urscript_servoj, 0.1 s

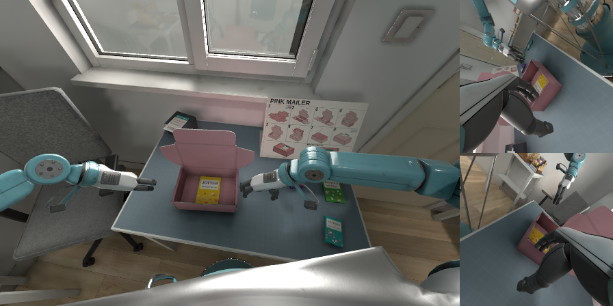R joints 52 58 -81 122 62 -41 -11, 344 -143 113, 1 0 -100, 29 96 0, 79, tips 15 0 125, 21 94 126, 5 95 125. L joints 47 67 -63 108 99 -47 -84, 422 248 146, 34 -6 -94, 18 98 0, 62, tips 15 -8 125, 21 -86 125, 4 -85 125. Torso joints 326. Base. Camera 135 -11 654, 60 -9 -80, -15 -99 0
servoj([0.9126, 1.0183, -1.4126, 2.1286, 1.0761, -0.7207, -0.1959]) # right
rq_move(44) # right
set_thumb([0.015, 0.000, 0.125]) # right
set_index([0.021, 0.094, 0.126]) # right
set_middle([0.005, 0.095, 0.125]) # right
servoj([0.8180, 1.1656, -1.0933, 1.8790, 1.7332, -0.8277, -1.4686]) # left
rq_move(91) # left
set_thumb([0.015, -0.008, 0.125]) # left
set_index([0.021, -0.086, 0.125]) # left
set_middle([0.004, -0.085, 0.125]) # left
set_torso([0.326])
set_base([0.000, 0.000, 0.0000])

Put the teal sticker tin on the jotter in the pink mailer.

servoj([0.8455, 1.1898, -1.4286, 2.1677, 1.1244, -0.6022, -0.2881]) # right
rq_move(50) # right
set_thumb([0.015, 0.001, 0.125]) # right
servoj([0.8187, 1.1654, -1.0937, 1.8791, 1.7317, -0.8282, -1.4672]) # left
rq_move(90) # left
set_base([0.000, 0.000, 0.0001])
